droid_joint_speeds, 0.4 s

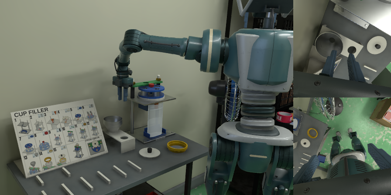R joints 144 17 -92 93 143 -100 81, 288 -12 674, 0 0 -100, 0 -100 0, 110. L joints 42 99 -70 80 103 -64 -46, 281 652 262, 0 0 -100, -44 -90 0, 26. Torso joints 495. Base. Camera -1196 254 705, 95 17 -27, 18 -98 3

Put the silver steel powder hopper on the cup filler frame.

[0.00, 0.00, 0.00, 0.00, 0.00, 0.00, 0.00, 0.00, -0.20, -0.17, -0.31, -0.16, 0.16, 0.49, 0.24, 0.76, 0.000, 0.000, 0.000, 0.000]
